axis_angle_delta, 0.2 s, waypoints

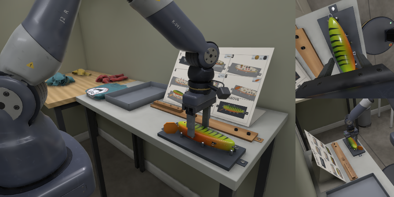R 478 -170 52, 0 0 -100, -100 0 0, 70. Base. Camera 40 -438 332, 62 71 -33, 74 -67 -6

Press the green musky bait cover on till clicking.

position: 0.1 -0.1 0.2; rotation: -0.02 -0.98 -0.19 0.1
base: 0.0 0.0 0.0
